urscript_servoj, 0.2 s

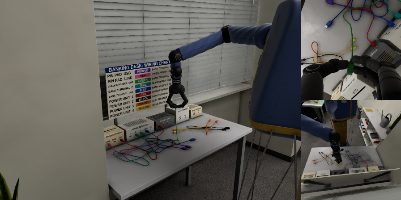R joints 95 57 -112 109 -75 -5 133, 673 -413 181, -2 -6 -100, 99 14 -3, 8, tips 0 -17 158, 15 11 159, -15 16 160. Torso joints 859. Camera 118 1081 721, 44 -85 -29, -89 -45 -2
servoj([1.6534, 0.9940, -1.9622, 1.9035, -1.3114, -0.0868, 2.3273])
rq_move(242)
set_thumb([0.000, -0.017, 0.158])
set_index([0.015, 0.011, 0.159])
set_middle([-0.015, 0.016, 0.160])
set_torso([0.859])

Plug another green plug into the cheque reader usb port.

servoj([1.6892, 0.8802, -2.0197, 1.8523, -1.2573, -0.0783, 2.1442])
rq_move(255)
set_thumb([0.000, -0.003, 0.150])
set_index([0.015, 0.001, 0.154])
set_middle([-0.015, 0.004, 0.154])
set_torso([0.860])
